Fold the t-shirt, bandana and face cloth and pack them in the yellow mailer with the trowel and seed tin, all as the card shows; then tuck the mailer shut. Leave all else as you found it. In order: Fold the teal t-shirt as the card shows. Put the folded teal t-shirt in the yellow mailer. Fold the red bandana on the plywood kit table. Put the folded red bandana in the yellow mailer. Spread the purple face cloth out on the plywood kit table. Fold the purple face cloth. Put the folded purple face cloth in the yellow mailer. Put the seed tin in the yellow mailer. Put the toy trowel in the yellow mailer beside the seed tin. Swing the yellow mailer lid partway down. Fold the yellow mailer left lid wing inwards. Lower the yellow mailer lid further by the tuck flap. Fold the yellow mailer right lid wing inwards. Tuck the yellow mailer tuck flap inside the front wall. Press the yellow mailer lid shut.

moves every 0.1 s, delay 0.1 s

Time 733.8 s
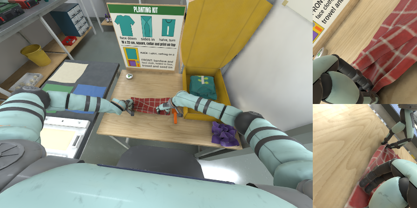C558 R510660335501600500401500516038t512514605i518565605m503565605e585592289 L456660346499600500480499402000t514469606i518457606m503457605e395572302 E507555

hold
hold
R501500500
hold
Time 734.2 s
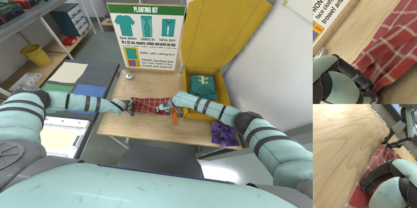C558 R510660336501600500401500516038t512514605i518565605m503565605e585592289 L456660346499600500480499402000t514469606i518457606m503457605e396572302 E507555

R500501499
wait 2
Rt500503500i500498501m500498501
Rt500506500i500496500m500495500
R499501500i500495500
Rt500505500i500495500m500495500
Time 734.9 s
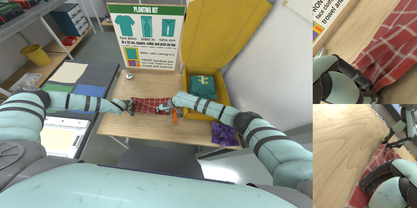C558 R510661336500600501401500516035t512516605i518563605m503563605e584592289 L456661346499600500480500402000t514469606i518457606m503457605e396572303 E507555

R499501499t500505500i500495500m500495500
R498501499t500505500i500495500m500495500
R498501500t500506500i500495500m500495500
R498501500t501506500i500495500m500495500
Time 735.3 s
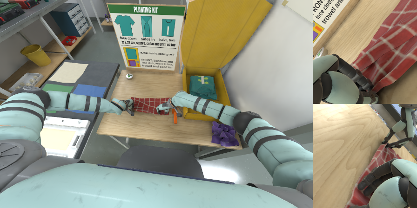C558 R509661336501600501401501516027t512519605i518558605m503558605e584592289 L456661346499600500480500402000t514469606i518457606m503457605e396572303 E507555

R498501499t500507500i500495500m500495500
R498501499t500507499i500494500m500495500
Rt500508499i500494500m500495500
R498502499t501507500i500494500m500494500
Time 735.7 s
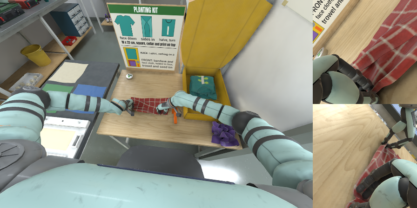C558 R508660336501600501401501516017t512523605i518553606m503553605e583592289 L456661346499600500480500402000t514469606i518457606m503457605e396572303 E507555

R498501499t501506500i500493500m500494500
R499501499t500506500i500493500m500494500
R499502499t500508499i500492498m500494499
R499501499t500508499i500492497m500494499
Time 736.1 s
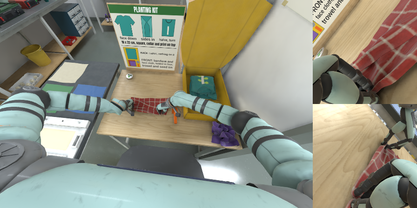C558 R507660336501600501401500516004t513529605i518546607m503545606e582592290 L456661346499600500480500402000t514469606i518457606m503457605e396572303 E507555

R498501499t500503499m500494499
Rt501509498i499495499m500498499
R500501499t502515496i499493497m501497498
Rt502517495i499492497m501496498
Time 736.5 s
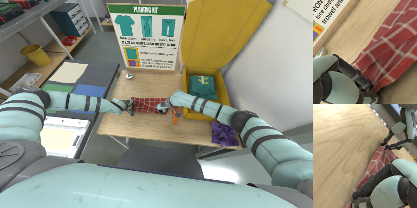C558 R507660336501600501401501516000t512529606i518539604m503541606e582592290 L456661346499600500480500402000t514469606i518457606m503457605e396572303 E507555

R500500499
Rt502515495
hold
hold
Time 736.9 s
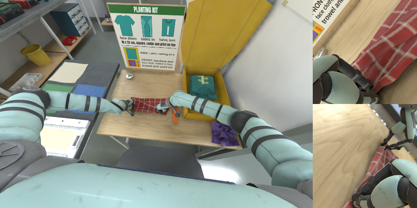C558 R507660336501600501401501516000t512533605i518535603m504543606e582592290 L456660346499600500480500402000t514469606i518457606m503457605e396572303 E507555

R501498499 L500499499
R501496500 L500497500
R500493501 L500494500
R500490500m500494497 L500490500
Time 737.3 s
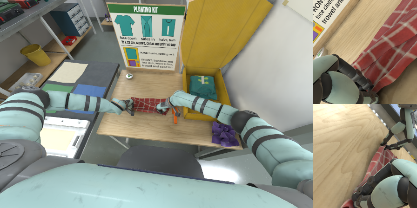C558 R507659336501600500401501516000t511533605i518535603m504543606e582592289 L456660345499600499480499402000t514469606i519457606m503457605e395571302 E507555

R501489500 L501488500
R501488502 L501488500
R501488503 L501488501
R501489503 L501489502
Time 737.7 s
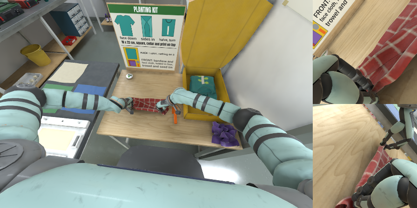C558 R507656337501600501401500516000t511533605i518535603m503543606e583590291 L456656346500600500480500402000t514469606i519457606m503457605e394569302 E507555

R501490502 L501490501
R501490502 L501490501
R501492502 L500491501
R501494502 L500493500
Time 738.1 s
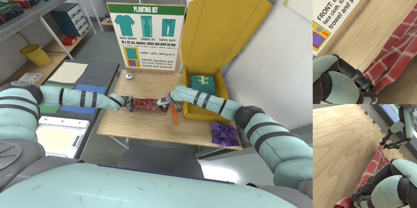C558 R507651339501600500401501516000t511533605i518535603m503543606e584588292 L456652347500600500480500402000t514469606i519457606m503457605e394566303 E507555

R501496500
hold
hold
R501496500 L501497500
R501494501 L501494501
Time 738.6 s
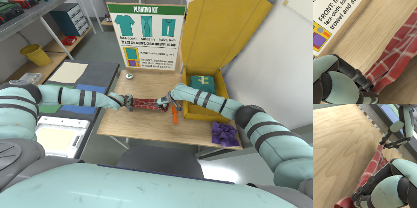C558 R507650339501600500401501516000t511533605i518535603m503543606e584587292 L456651347500600500480499402000t514469606i519457606m503457605e393565303 E507555

R501492502 L501492502
R501490503 L501492502
R502489504 L501491503
R502489505 L501490504e501491504
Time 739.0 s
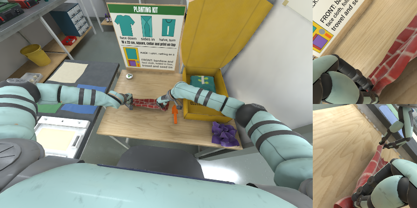C558 R507647341501600501401500516000t511533605i518535603m503543606e584586293 L457648348500600500480500402000t514469606i519457606m503457605e393564303 E507555

R502488506 L501489505
R502487506 L501488506
R501487507 L501489506
R502488508 L502489507
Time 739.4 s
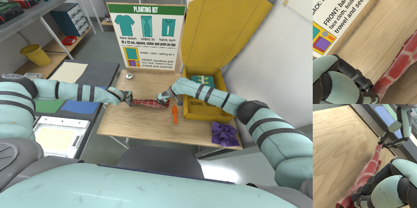C558 R508643343501600500401500516000t510533605i518535603m503543606e585583295 L457644351500600500480499402000t514469606i519457606m503457605e393560304 E507555

R502489508 L502490507
R502489508 L502490508
R502490508 L501491508
R502491508 L501492507
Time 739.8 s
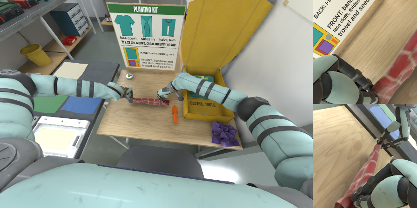C558 R509639347501600500401501516000t510533605i518535603m503543606e584580297 L457641354500600499480499402000t514469606i519457606m503457605e394557306 E507555

R502492508 L502493506
R502493507 L502494505
R502494505500500500500 L501495505
R501495504 L501496504
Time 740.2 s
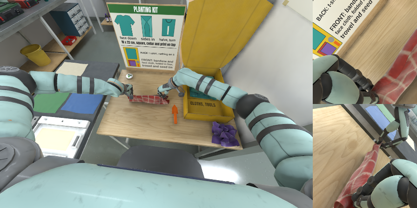C558 R509635352501600500401501516000t510534605i518535603m503543606e582578298 L458638358500600499480499402000t514469606i519457606m503457605e395556307 E507555

hold
L501498499
hold
hold
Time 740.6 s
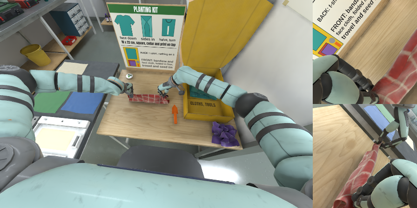C558 R509634353501600500401501516000t510534605i518535603m503543606e581578299 L458637359500600499480499402000t514469606i519457606m503457605e396555307 E507555

hold
hold
hold
hold
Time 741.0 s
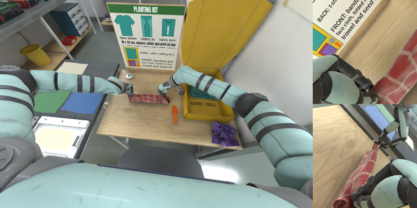C558 R509634353501600500401501516000t510534605i518535603m503543606e581578299 L458637359500600500480499402000t514469606i519457606m503457605e396555307 E507555

hold
hold
R501499497 L500499498
R501499496 L500499497
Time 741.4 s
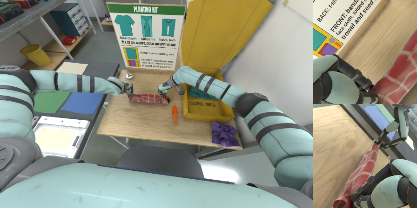C558 R509634353501600500401501516000t510534605i518535603m503543606e581578299 L458637359500600500480499402000t514469606i519457606m503457605e396555307 E507555

R500500495 L500500496
R500500494 L500501495
R501500493 L500501494
R501501493 L500502494
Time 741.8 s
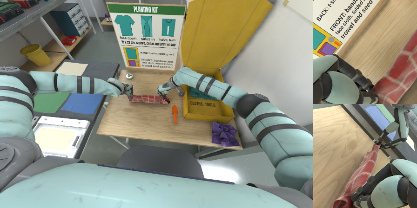C558 R509635351501600500401501515000t510534605i518535603m503543606e582578298 L458638358500600500480499402000t514469606i519457606m503457605e395556307 E507555

R500502493 L500503494
R499502492 L500503493
R500503491 L499503493
R500503491 L499504493
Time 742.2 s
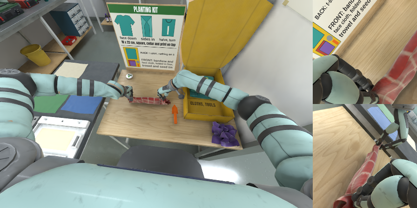C558 R509636348501600500401501516000t510534605i518535603m503543606e584579297 L457640355500600500480500402000t514469606i519457606m503457605e394557306 E507555

R500504491 L500505493
R500505491 L500506493
R500507491 L500507493e501503500
R500508491 L499508492
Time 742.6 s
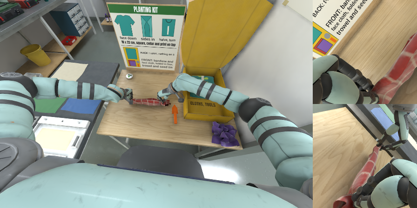C558 R509639345501600500401500516000t510534605i518535603m503543606e585581296 L457643353500600500480499402000t514469606i519457606m503457605e394560305 E507555

R500509490 L499508493
R500510490 L499509493
R500510491 L499509493
R500510491 L500509492
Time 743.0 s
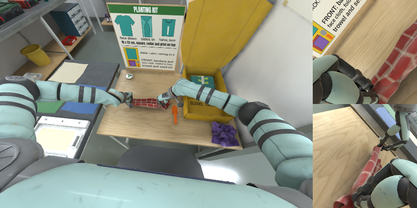C558 R508643341501600500401501516000t510534605i518535603m503543606e586584294 L456647350500600500480499402000t514469606i519457606m503457605e394562304 E507555

R500511491 L500509493
R500511492 L500509494
R501511492 L500508494
R500510492 L499508494
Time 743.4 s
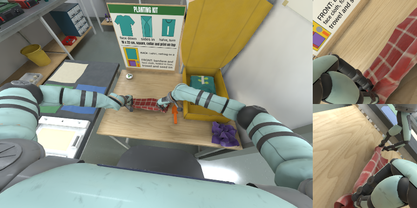C558 R508650338501600500401501516000t510534605i518535603m503543606e586587292 L456653347500600500480499402000t514469606i519457606m503457605e394566303 E507555

R500510493 L499508494
R500510493 L499507495
R500509493 L500506495
R500507494 L500505495
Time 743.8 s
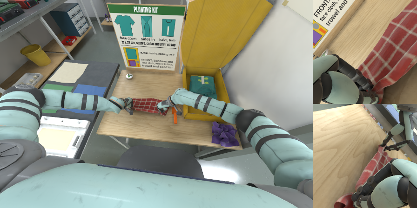C558 R508655335501600500401501516000t510534605i518535603m503543606e586590290 L456657345500600499480499402000t514469606i519457606m503457605e394569302 E507555

R500506494 L500503495
R501504494 L500502496
R501503495 L500502496
R500503496 L500501496
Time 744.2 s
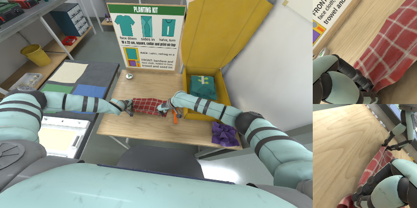C558 R508658333500600500401500516000t510534605i518535603m503543606e585592288 L455659344500600499480499402000t514469606i519457606m503457605e394571301 E507555

R500502496 L500500496
R500501496 L500500496
R500500496 L500500496
R501500496
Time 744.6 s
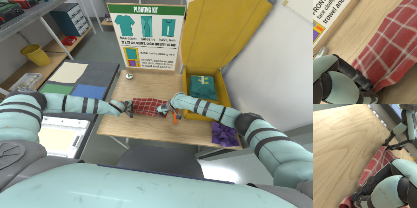C558 R507659331501600500401501515000t510534605i518535603m503543606e585593287 L455660342499600500480500402000t514469606i519457606m503457605e393572300 E507555

R501500497 L500499497
hold
R500499498
hold
hold
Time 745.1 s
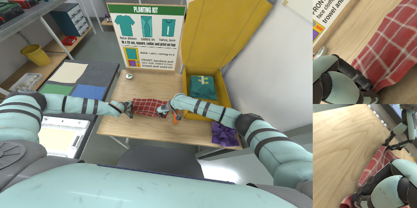C558 R507660331501600500401500516000t510534605i518535603m503543606e586593287 L455660342500600500480499402000t514469606i519457606m503457605e393572300 E507555

hold
R502499499t503510497i499499500m500497498 L500499498t500487496i499507498m500502499e501497503
Rt503497499i500511503m500508500 Lt499500499i500495501m500491501e500497502
R502500499t502482500i501525503m500517500 L500498498t499515499i500483500m500480500
R502500499t502479500i501530502m500519500 L500498497t499520499i500476500m500478500
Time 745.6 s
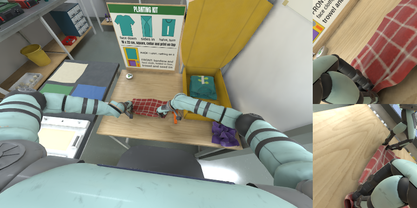C558 R508659330501600500401501516000t511534605i518538604m503545606e586593287 L455660341500600500480499402001t514469606i519456606m503454606e393571300 E507555

R503500498t501481500i499524500m500514499 L500498496t499519499i499483499
R503500498i498518497m500513498 Lt500510499i499489499
R503500499i498512497m501510498 L501499497
R503500499i498508498m501508499 L501499496
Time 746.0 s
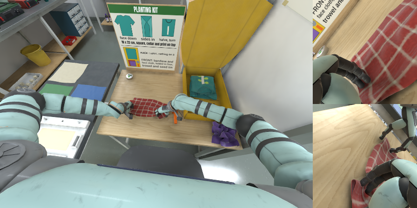C558 R509660330501600500401500516044t513512605i518569604m503567605e587593286 L455660340499600500480499402042t513488604i518434606m503433606e393571300 E507555

R503500499 L500498496
R504499499i499501500 L500498496
R505499498i500499501m500500501 L500498496
R505499498i500497502m500498501 L500498496
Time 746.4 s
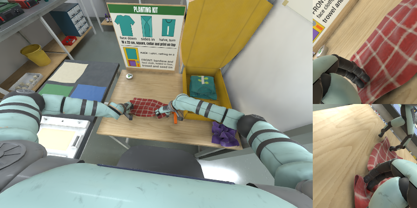C558 R510661330500600500401500516051t513511605i517575603m504573604e587593286 L455660339499600500480499402044t513489604i518432605m503432606e392572299 E507555

R504499499i500495502m500497501 L500498496
R504500499i500494501m500496500 L500497496
R504499498i500494500m500496500 L501496497
R503497498 L501495497
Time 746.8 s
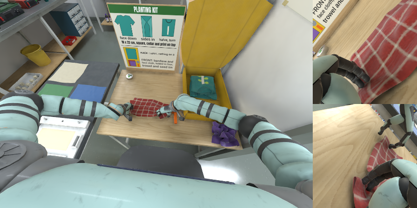C558 R512660330500600500401500516048t513511605i517571605m503571605e589593285 L455659338500600500480500402044t513489604i518432605m503432606e392572299 E507555

R502493499i500496500m501497500 L500493498
R502489499 L500490498
R501488499i501500500m500499500 L501489498
R500488500 L501489499
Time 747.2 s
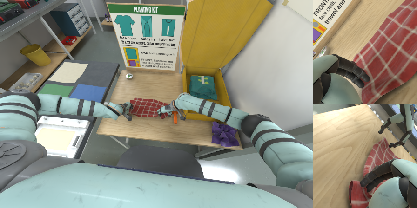C558 R513658330501600500401501516043t513511605i517566605m504567605e590592285 L455656337500600500480500402044t513489604i518432605m503432606e391570298 E507555

R499487500m500501500 L501488499
R499487501i500501500 L501488500
R499488502 L502489500
R499489502 L502490500
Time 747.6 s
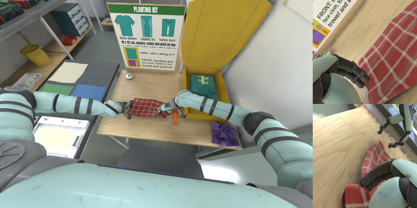C558 R512653330501600500401501516044t513511605i518567605m504568605e592590287 L455652337499600500480499402044t513489604i518432605m503432606e390568298 E507555

R499490501 L502491500e501493504
R499491501 L502492500
hold
hold
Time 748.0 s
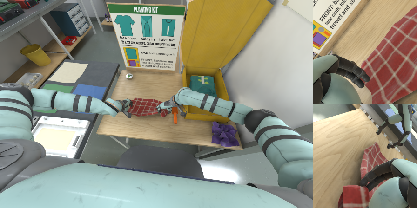C558 R512649332501600500401501516044t513511605i518567605m504568605e592588288 L456649337500600500480499402044t513489604i518432605m503432606e390565299 E507555

L500498499
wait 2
R501501498
R501504498
R501507497
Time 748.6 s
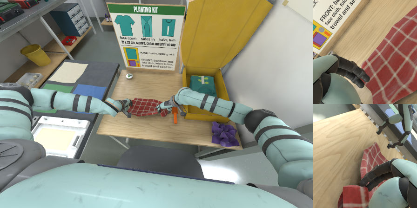C558 R512649331501600500401501516044t513511605i518567605m504568605e592588288 L456648337500600500480499402044t513489604i518432605m503432606e389565299 E507555

R502509496
R503510495
R502511495
R502510495
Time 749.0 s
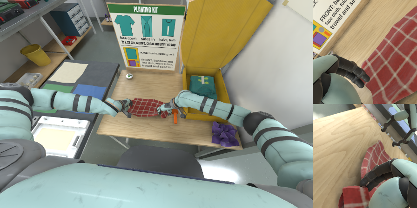C558 R512653330501600500401501516044t513511605i518567605m504568605e591590287 L456648337500600500480499402044t513489604i518432605m503432606e389565299 E507555

R502509494
R502507495
R501504496
R500502497
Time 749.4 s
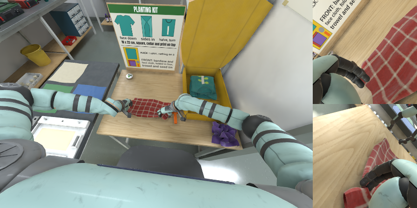C558 R513658328501600500401501516044t513511605i518567605m504568605e591592285 L456648337500600500480499402044t513489604i518432605m503432606e389565299 E507555

hold
hold
hold
R501498499i500497501
Ri501497501
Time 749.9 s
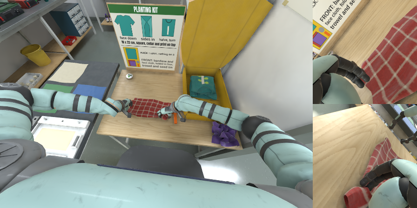C558 R513659328501600500401501516044t513511605i518567605m504568605e591593284 L456648338500600500480499402044t513489604i518432605m503432606e389565299 E507555

hold
Ri501497501
hold
Ri500497500
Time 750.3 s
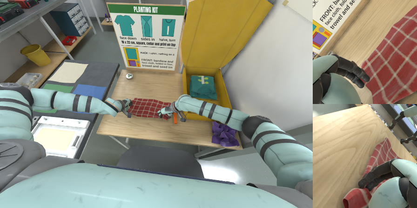C558 R513659328501600500401501516042t513511605i519564607m504568605e591593284 L456648338500600500480499402044t513489604i518432605m503432606e389565299 E507555

Ri499496500
Ri499496500
Ri500496500
Ri500495500
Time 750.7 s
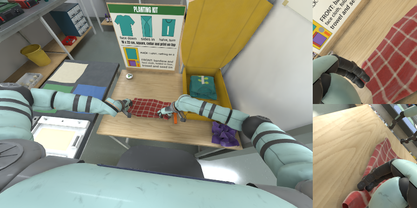C558 R513659328501600500401501516041t513511605i518560607m504568605e591593284 L456648338500600500480499402044t513489604i518432605m503432606e389565299 E507555

Ri500495499
Ri499495499
Ri499495499
Ri500496499
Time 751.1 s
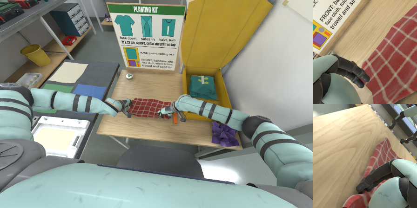C558 R513659328501600500401501516037t513511605i518554606m504568605e591593284 L456648338500600500480499402044t513489604i518432605m503432606e389565299 E507555

hold
hold
R501496499
R501493499
R502490499
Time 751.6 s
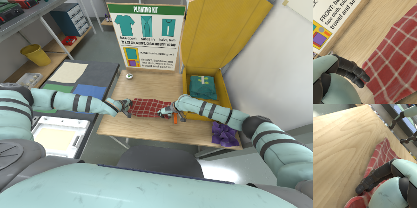C558 R513659328501600500401501516036t513511605i518550605m504568605e591592284 L456648337500600500480499402044t513489604i518432605m503432606e389565299 E507555

R502489499
R501488500
R500488502
R499490503
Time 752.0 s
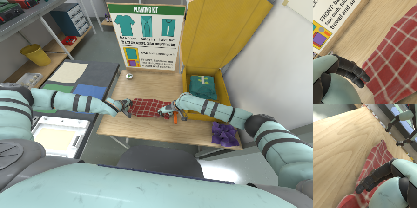C558 R514655328501600500401501516036t513511605i518550605m504568605e593590285 L456648338500600500480499402044t513489604i518432605m503432606e389565299 E507555

R499493502
hold
hold
hold
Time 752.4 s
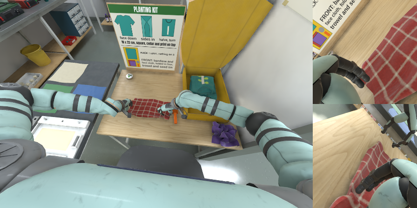C558 R513652329501600500401501516036t513511605i518550605m504568605e593589286 L456648337500600500480499402044t513489604i518432605m503432606e390565299 E507555

R500502499e500504501 L501502499e495519489
R500510499e500512501 L501510499e489546473
R500516498e501519502 L500516499e490561466
R500515499e502518503 L499514500e495560465
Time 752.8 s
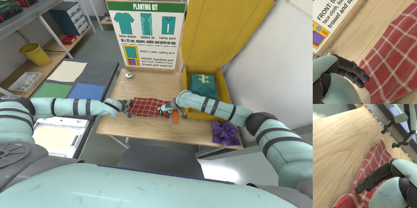C559 R513653328501600500401501516036t513511605i518550605m504568605e593588286 L456649336499600499480499402044t513489604i518432605m503432606e387571293 E507555

R501508500e502511504 L500508500e500551467
R501500500 L500500500e504534474
Le503515487
hold
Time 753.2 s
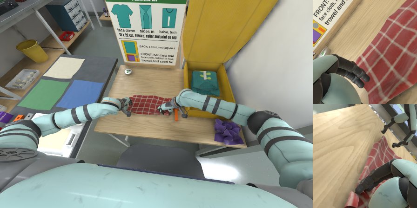C559 R513651326501600500401501516036t513511605i518550605m504568605e594589285 L455648335500600499480499402044t513489604i518432605m503432606e386588277 E507555

hold
hold
R500497501i500517500 L502497499500503500500
R499494503500501500500i500518500 L504495498500506500500
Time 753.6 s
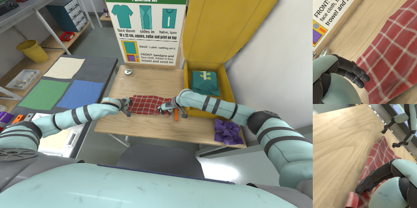C559 R513651327501600500401501516036t513511605i518551605m504568605e594589285 L455647335499600499479499402044t513489604i518432605m503432606e386589277 E507555

R498492505i499518500 L504494498501507500500
R498492506500501500500i499507500 L505493498501509500500
R498491507i500501500 L506492498500511500500
R497490507500501500500i500498500 L507492498500511500500
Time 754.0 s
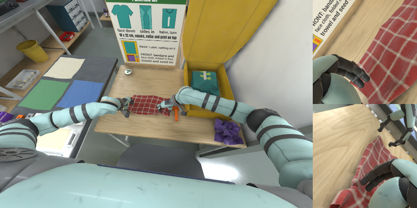C559 R512648329501600500401501517045t513511605i517569605m504568605e593587287 L457645334499600500467500406044t513489604i518432605m503432606e385586278 E507555

R496490508500502500500 L508491498500513499500
R496490509500502500500 L509491497500514499500
R495490510500502501500 L510492498500515500500
R494491510500502501500 L511494497500516500500
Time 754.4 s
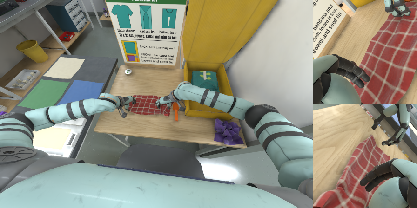C559 R510645333501600500402501519045t513511605i518568605m504568605e591585289 L460642334500600500451500413044t513489604i518432605m503432606e384581281 E507555

R494492511501502500500 L511494498500517499500
R493493511501502500500 L512495498500517499500
R492495510500502500500 L513497497500517500500
R492496511500502500500 L513498497500517500500
